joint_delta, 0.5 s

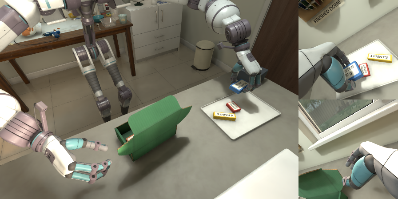R joints 67 65 -54 98 84 -18 55, 805 -292 948, 24 83 -51, 96 -27 1, 37, tips 21 29 153, 30 87 154, 6 86 155. L joints 93 60 -75 90 60 -52 33, 837 406 898, 0 0 -100, -100 5 0, 49, tips 21 -19 153, 29 -88 155, 5 -88 154. Torso joints 455. Base. Camera 1101 -299 1420, -61 39 -69, 58 82 -5

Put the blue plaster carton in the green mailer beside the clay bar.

R500500500499500500500501t500500500 L490476494643391412675485t501482497i500512498m500507498 B500500500
